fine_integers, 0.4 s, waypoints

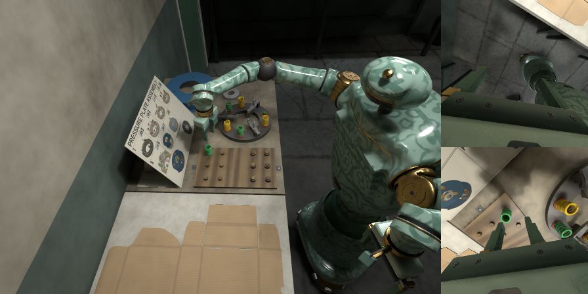R 642 -257 104, 0 0 -100, -61 -79 0, 43. L 285 378 221, 0 0 -100, 0 -100 0, 110. Base. Camera 633 543 925, -3 -66 -75, -99 14 -8
64249,-25695,10383,29712,-10143,-54,4330,28450,37844,22054,-31404,-15,-8,11000,0,0,0

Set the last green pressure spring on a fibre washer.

65437,-23526,7446,29732,-10154,28,4330,28438,37850,22047,-31414,-15,-13,11000,-2,9,0
